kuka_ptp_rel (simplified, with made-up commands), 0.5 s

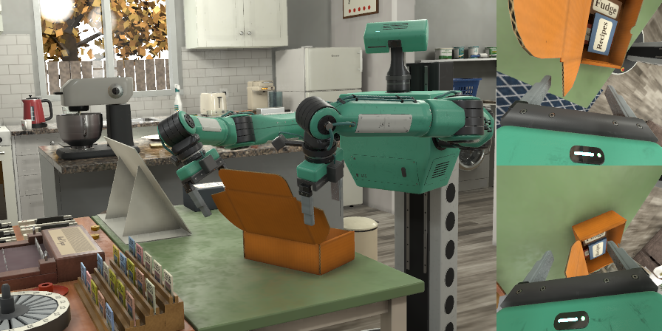R joints 90 9 -77 36 108 -104 -59, 748 -78 146, -32 37 -87, -95 -6 32, 99. L joints 100 24 -97 47 115 -105 -59, 733 229 169, -29 -18 -94, -95 -7 31, 99. Torso joints 521. Base. Camera 1753 1032 457, -70 -70 -15, -70 71 -4

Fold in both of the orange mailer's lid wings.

R: PTP_REL {A1 -0.05, A2 -0.11, A3 -0.02, A4 0.01, A5 -0.05, A6 0.00, A7 0.14}
R: GRIP(95.7)
L: PTP_REL {A1 -0.13, A2 -0.04, A3 0.06, A4 -0.12, A5 0.03, A6 0.15, A7 -0.13}
L: GRIP(93.1)
